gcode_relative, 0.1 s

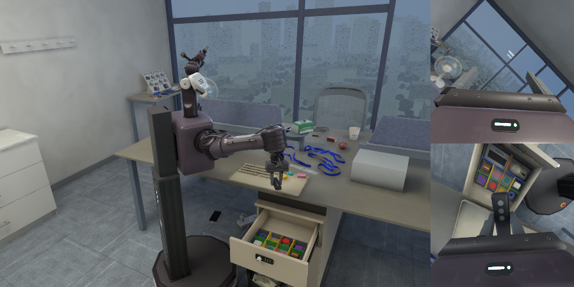R 410 -243 388, -1 0 -100, -93 37 1, 33. L 295 441 999, 56 77 30, 46 -60 65, 110. Base. Camera -390 -1376 1179, 35 86 -38, 92 -40 -5

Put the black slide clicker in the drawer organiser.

T1 G91 G1 X-17.9 Y-8.2 Z-9.9 A0.2 B0.2 C2.9 S29.6
